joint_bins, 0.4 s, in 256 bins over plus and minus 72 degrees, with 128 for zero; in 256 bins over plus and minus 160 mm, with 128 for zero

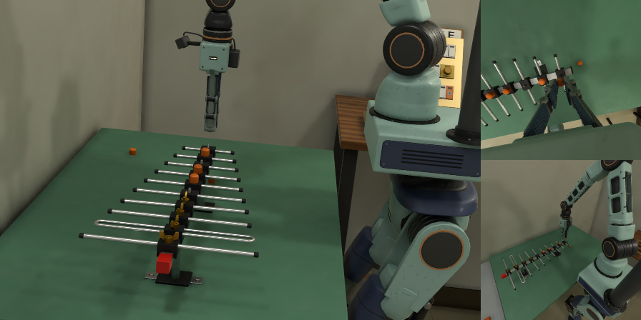R joints 25 24 23 118 -15 39 8, 447 -42 179, 1 0 -100, -2 -100 0, 17. Torso joints 397. Base. Camera 274 1578 658, 6 -94 -33, -99 -9 8

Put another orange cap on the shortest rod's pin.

126 133 125 129 125 122 131 0 128 128 128 128
